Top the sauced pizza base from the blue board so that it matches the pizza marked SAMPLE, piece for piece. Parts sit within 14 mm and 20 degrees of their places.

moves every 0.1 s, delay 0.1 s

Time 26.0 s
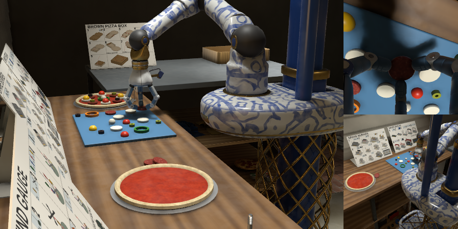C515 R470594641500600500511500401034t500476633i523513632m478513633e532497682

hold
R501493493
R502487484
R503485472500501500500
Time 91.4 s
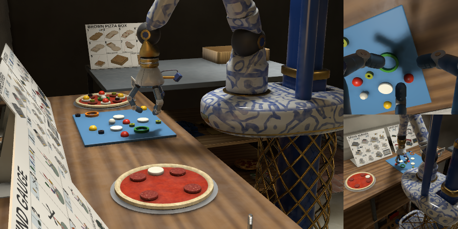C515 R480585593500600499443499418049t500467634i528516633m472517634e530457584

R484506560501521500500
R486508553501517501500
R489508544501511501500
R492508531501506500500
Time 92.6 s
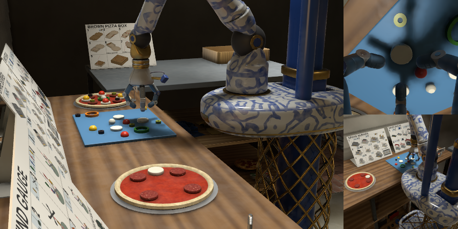C515 R472592626500600500419500441049t500467634i528516633m472517634e512464596

R500520499
R500519500e487511502
R500514500e490508501
R500509500e494505502
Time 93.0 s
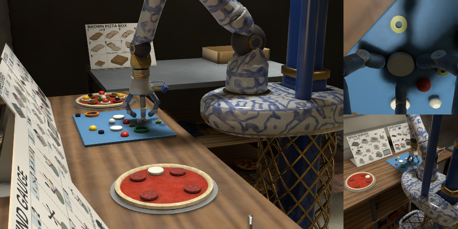C515 R472601625500600500419500441049t500467634i528516633m472517634e506468597

hold
hold
R500500500t500503499i497499499m502499499
Rt500508499i492496499m507496499
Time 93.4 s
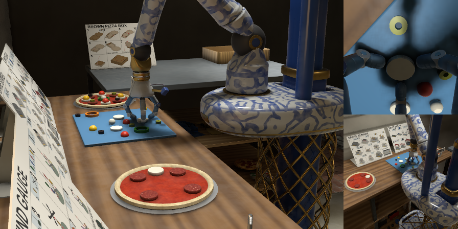C515 R472602625500600500419500441049t500467634i528516633m472517634e505470598

Rt500511499i490494499m510494499
Ri490494500m509494500
Rt500502500i500499500m505497500
Rt500503498i498498498m502499498
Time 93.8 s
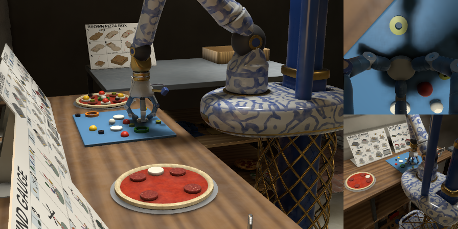C515 R472602625500600500419500441034t500475634i522513634m478513634e504470598

Rt500505497i495497496m505497496
hold
R500499500m504497497
R500496500
R500491500
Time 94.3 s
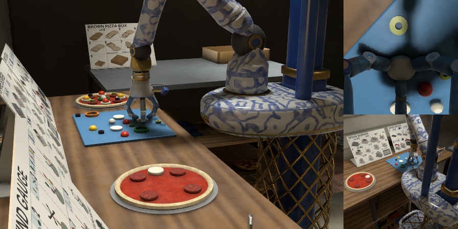C515 R472602625500600500419500441034t500475633i522513633m479512633e505470598

R500483500t500505498i494496497m505497497
R500477500m506497497
R501484500t500506497i493496496
Ri493495496m507496496
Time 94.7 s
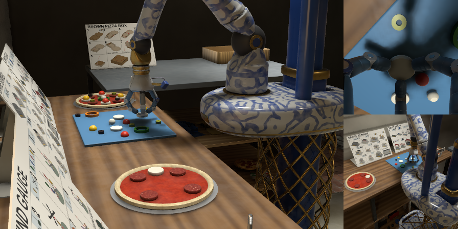C515 R472595625500600500419500441034t500476633i522513633m479512633e509466596

Ri492495496
hold
R500499498
R500493493
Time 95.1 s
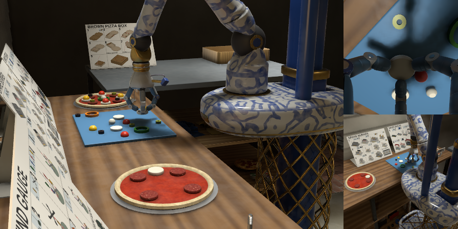C515 R472594625500600500419500441033t500476633i522513633m479513633e510465596

R500487485
R501486472500501500500
R501487459500502500500
R502489449500502500500e522495472
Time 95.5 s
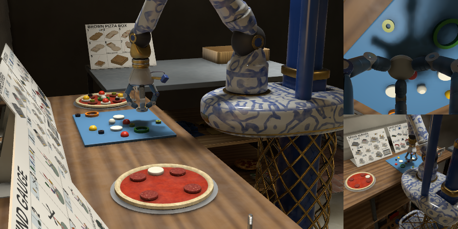C515 R472589618500600500419500441033t500476633i522513633m479513633e515462592

R502491443500503500500e522497470
R502493439500503500500e520500472
R502495439499503500500e519502473
R502497439499504500500
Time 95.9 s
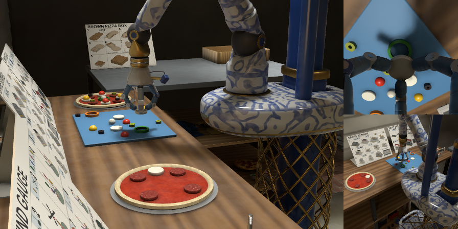C515 R473585593500600501417500445033t500476633i522513633m479513633e525461579

R502498439499505500500
R502499439499505500500
R501500439499504500500
R502500439500504500500e513515472
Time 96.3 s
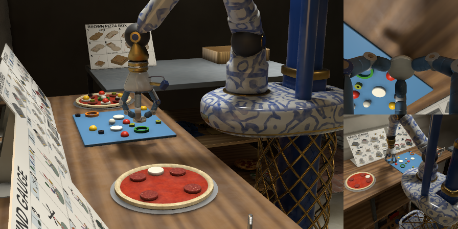C515 R474584566500600501413500451033t500476633i522513633m479513633e532464567

R502500439500504501500e513517472
R502501438499504501500e510518474
R502502440499504500500e507520475
R502503439499504500500e505523476
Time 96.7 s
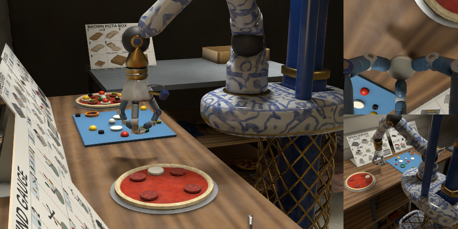C515 R475584539499600501410500457033t500476633i522513633m479513633e537472554

R501505439499504500500e503526477
R501507440499504501500e501530477
R501509440498503501500e499532479
R501511446498502500500e495533482
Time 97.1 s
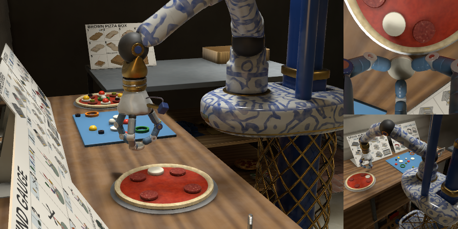C515 R476587508500600502407500463033t500476633i522513633m479513633e539488541

R501513453499502500500
R500517463
R499520474
R498520487
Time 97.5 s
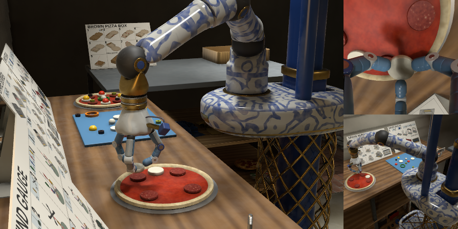C515 R477592490500600502406501465033t500476633i522513633m479513633e536499536

R498519497
R498515501t500506496m507497496
R499510501t500505497i494496497m505498498
R499504500t500502499i498499499m502499499
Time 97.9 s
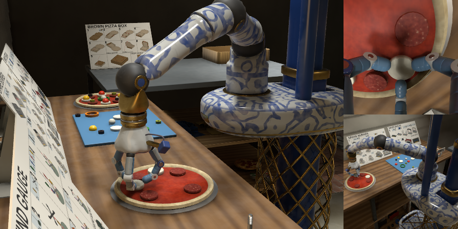C515 R477601487500600501406500465033t500476633i522513633m479513633e534506534

Rt500499500i501500500m499500500
R499501501t500498500i501501500
Rt500497500i502501500m498501500
Rt500497500i503502500m497502500
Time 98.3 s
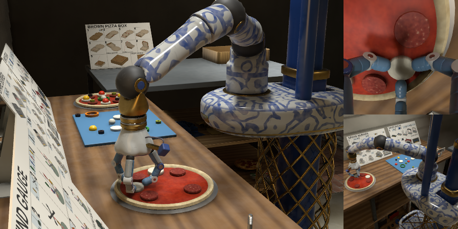C515 R477602487500600501406500465034t500475633i522513632m478513633e534506534

Rt500495500i505503500m496503500
Ri503502500m497502500
hold
Rm499500500
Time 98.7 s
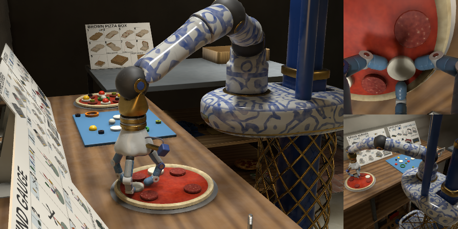C515 R476602487500600501406500465044t500470633i526515632m475515633e534506534

hold
hold
R500489500
R500478502t500498501i502501501m498501501
R498473516500501500500
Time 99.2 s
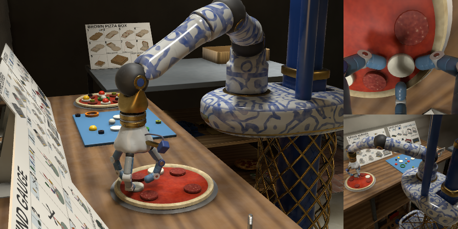C515 R476597487500600500406500465046t500469633i527516633m474515633e535503535

R494473532500502500500m498501501
R490477547500503500500e506465515
R489483558500505500500e504466517
R488488563501506500500e499469519
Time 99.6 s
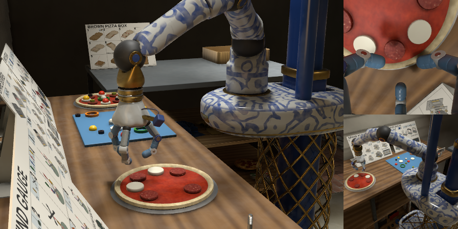C515 R473588503499600499405499469049t500467634i528517633m472516634e537492539

R488491564501507499500e495474520
R488494565501507499500e493478520
R488496565501508499500e491481520
R488497566501509500500e488484520
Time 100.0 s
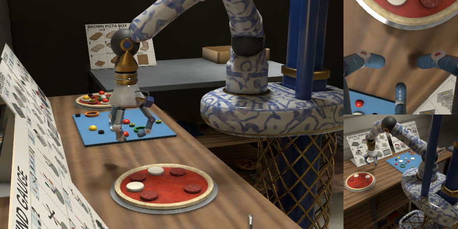C515 R468585531499600499402499479049t500467634i528517633m472516634e535479549

R488499566501509500500e486487520
R488500565501509500500e484490519
R488500565501509500500e482492520
R488499564501509500500e481494520
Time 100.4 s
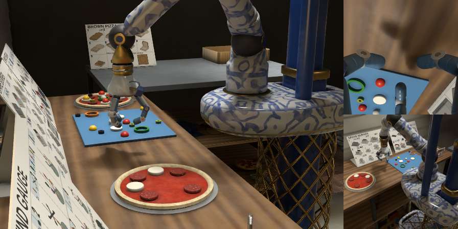C515 R463584560499600499400499492049t500467634i528517633m472516634e529472558

R488499564501509499500e479497521
R488500564501509500500e478499521
R488501564501509500500e477501522
R488502564501508500500e475503524
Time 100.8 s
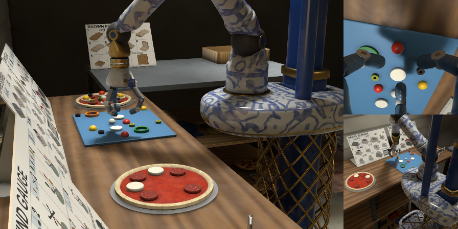C515 R458584588499600500400500506049t500467634i528517633m472516634e520470568

R488503563501507500500e474506525
R488504563500506500500e473508526
R489505562500506500500e473511527
R490507555501505500500
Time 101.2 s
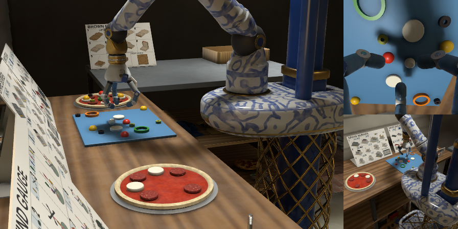C515 R453586617500600499401500516049t500467634i528517633m472516634e508473580

R492508545501503501500
R494509531
R497509519
R498505509
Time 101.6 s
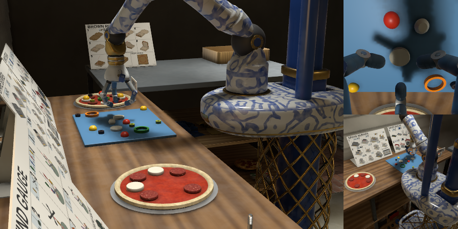C515 R450590634500600500402500520049t500467634i528517633m472516634e499478590

hold
R500500500500500500500
hold
R500502500
R501510500
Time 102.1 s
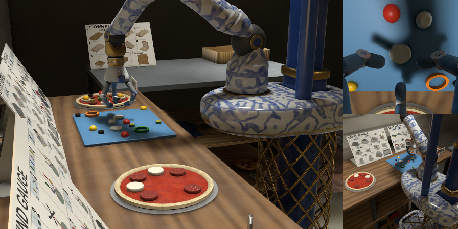C515 R449591636500600500402500520049t500467634i528517633m472516634e498479592

R501518500
R500521501
R500519501
R500514500
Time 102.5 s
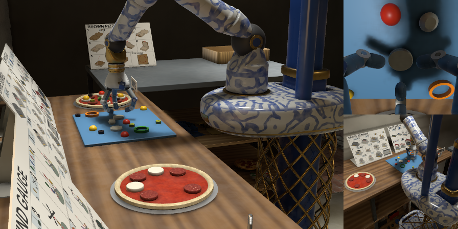C515 R449598636500600500402500520049t500467634i528517633m472516634e495482593

R500509499e496507498
hold
R500501500
hold
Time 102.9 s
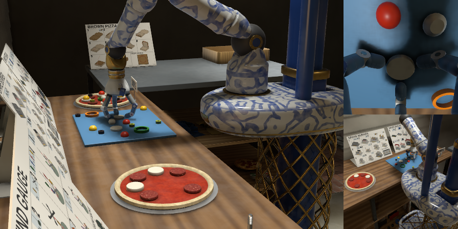C515 R449602636500600500402500520049t500467634i528517633m472516634e493485593

Rt500506499i495497499m504497499
Rt500511499i490494499m509495499
Rt500511499m509495499
hold
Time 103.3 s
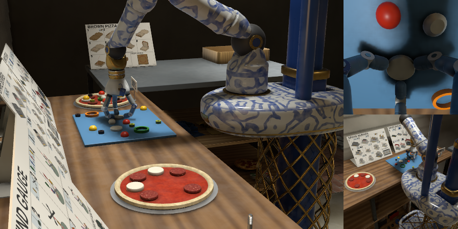C515 R449602636499600500402499520036t500475633i522513633m477513633e493485593

Rt500502499i499499499m502499499
Rt500504497i496497496m505497496
R500498500i495496496
R500494500i495497497
R500487500i494497497m505497497
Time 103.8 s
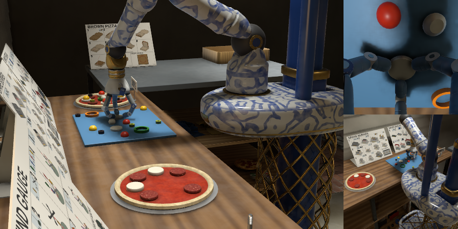C515 R449601636499600500402499520034t500476633i522513632m478513633e493485593

R500479500t500504498
R500480500
R500490500
hold
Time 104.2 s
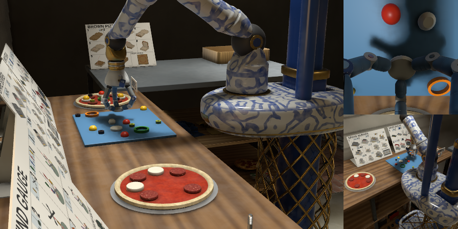C515 R449594636499600500402499520034t500476633i522513632m478513633e496480592

hold
R503493494
R507487486500499500500
R512485474500496500500
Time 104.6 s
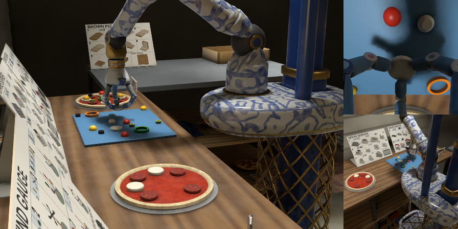C515 R450592634499600500402499520034t500476633i522513632m478513633e497479592

R517487463500493499500
R521489453500489499500e529482476
R523491448500486500500t500505497i493497497m506496497e532482476
R525493445500484500500i492496496m507496496e533483479
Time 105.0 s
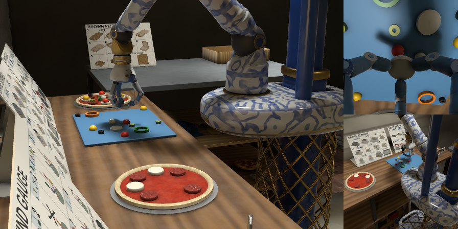C515 R458586616499600500400499507033t500476633i522513632m478513633e508471583

R525495444500482499500t500506497
R525497445500480499500
R525498445500479499500
R525499445500478499500t500504498i494497497m505497497
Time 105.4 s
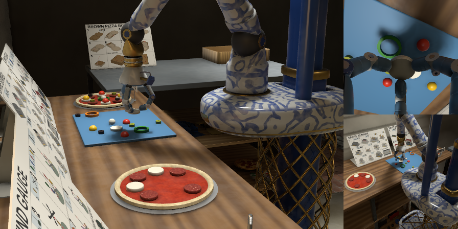C515 R469584592499600501402499478033t500477633i522513632m478513633e523464575

R525500444499477499500e525495487
R525500445499477499500
R525500445500477499500
R525500445500477499500
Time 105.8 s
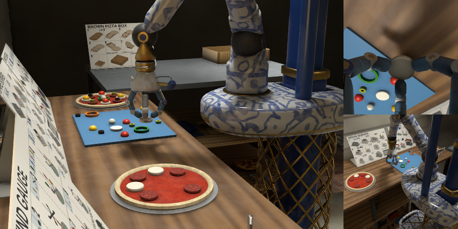C515 R480584567499600501416500446033t500477633i522513632m478512633e534461570

R525500444499477500500
R525500445499478500500m506497497
R525501445500479499500m506498497e517507483
R525503444500480499500e515510480
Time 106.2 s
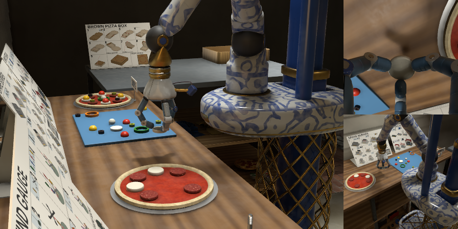C515 R493585539499600501443501418033t500477633i522513632m478513633e545463562

R525505444499481500500i494496497e513512481
R524507446499483500500e511514481
R525509447499484500500m507497497e510517479
R522511451499487500500t500505497i492496496m507496496e509518479
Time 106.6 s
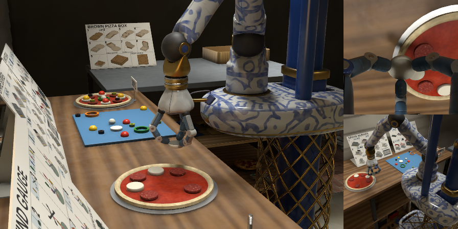C515 R503587517499600501465501406033t500477633i522513633m478513633e549468555

R519513457499491500500m508496496
R515517467499495499500
R510520477
R504520488499500500500
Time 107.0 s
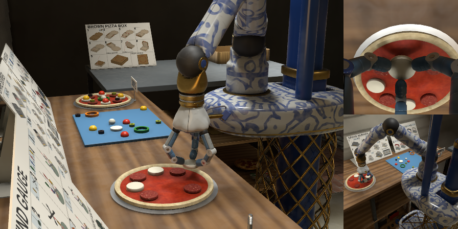C515 R511594500500600501476501403033t500477633i522513633m478513633e552477546

R500518497
R499514501i493496496m506497497
R499510501t500503498i495498497m504498498
Rt500501499i498499499m501499499
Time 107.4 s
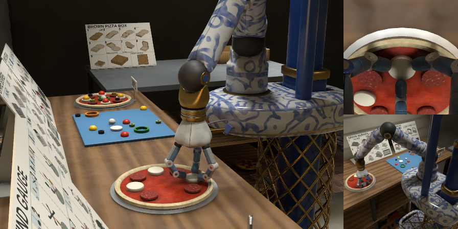C515 R511601498500600501476501403033t500477632i522513633m478513633e551482542

Rt500499500i501500500m499500500
R500502500t500498500m499501500
Rt500497500i502501500m498501500
Rt500497500i503502500m498502500
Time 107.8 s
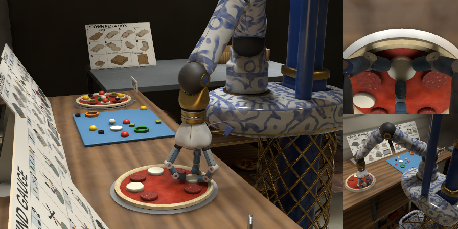C515 R511602498500600500476500403035t500475632i522513632m477513632e551483541

Rt500495500i505503500m496503500
Ri503502500
Rm498501500
hold
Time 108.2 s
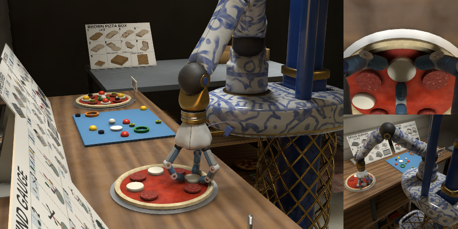C515 R511602498500600501476500403045t500470632i526516632m473516632e551483541

Rm500499500
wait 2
R500490500
R499480502t500504500i498499500m502499500
R494474512t500502500i499499500m501499500
R487473524t500504499i496497498m504498498
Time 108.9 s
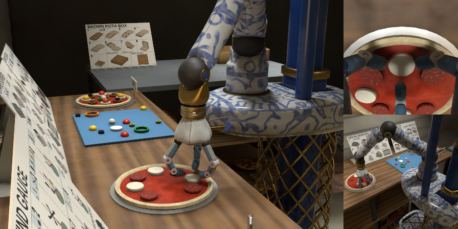C515 R511598498500600500476500403044t500471632i526515632m474515632e551480543

R480477537500499500500t500502500i497498500m503498500e494477521
R475483546t500501500i498499500m502499500e490479522
R472488550501499500500t500500501i500500501e485482523
R471492552501498500500i499500500m501500500e483485523
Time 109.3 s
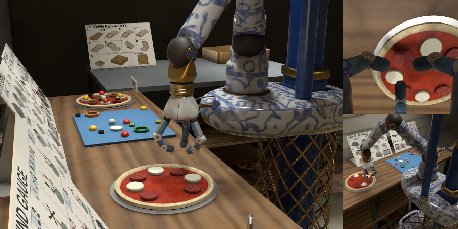C515 R503588513499600500477499403037t500474632i523513632m477513632e549470553

R471494552501498500500t500502499i496498498m504498498e482487522
R471495552501498500500t500501500i499499500m501500500e481489521
R471497552501498500500t500500501i500500501m500500501e481492520
R472498553501498499500t500499501e480495519
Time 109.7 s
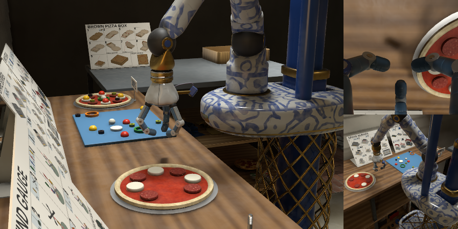C515 R490585536499600500480500402033t500475632i521512631m479512631e540463563

R472499552501498500500e480496519
R471499551500498500500e479498519
R471500552500498500500
R471500552501498500500
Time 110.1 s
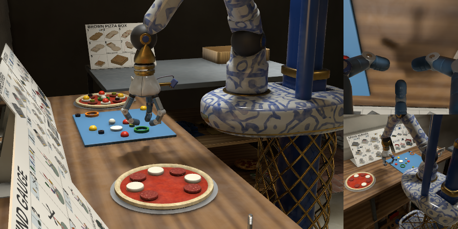C515 R478584559500600500483500401035t500474633i522513632m478513633e531461572

R472500552501498500500
R472501552501498500500
R471502551500498501500e477507517
R471503551500498501500
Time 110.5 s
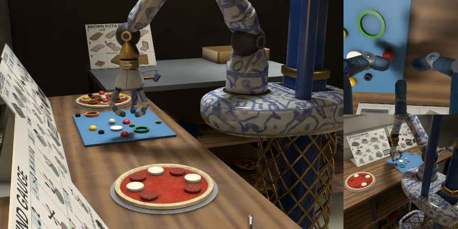C515 R465584583500600500487500401035t500474633i522513632m478513633e520462582

R471504552
R472506551501499500500
R476507543
R481508535500499501500
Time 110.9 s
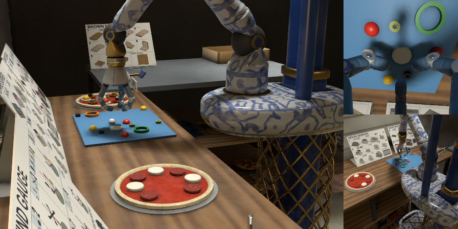C515 R452587606500600500489500401035t500474633i522513632m478513633e509468591

R486508525
R491508516
R496505507
hold
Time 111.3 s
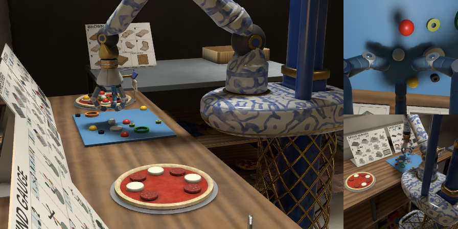C515 R446590618500600500490500400035t500474633i522513632m478513633e502472597

hold
hold
R500500500
R501505500
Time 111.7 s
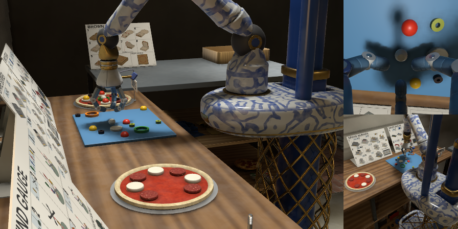C515 R445591618500600500490500400035t500474633i522513632m478513633e502473598

R501515499e493508496
R501521499
R500521499
R500517500
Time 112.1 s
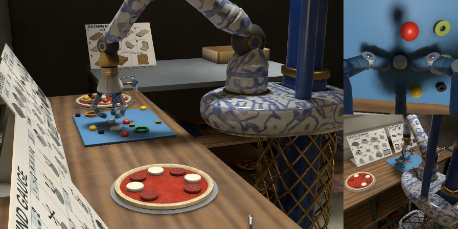C515 R446598618500600500490500400035t500474633i522513632m478513633e499476597

R500512500
R500507500
R500502501
hold
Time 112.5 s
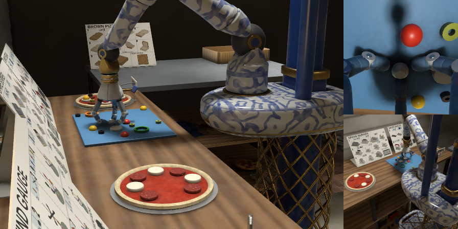C515 R445602618500600500490500401035t500474633i522513632m478513633e496479597

hold
Rt500506500i495497500m505497500
Rt500512500i491494500m510494500
Rt500512500i490494500m510494500
Rt500499499i499499499m501499499
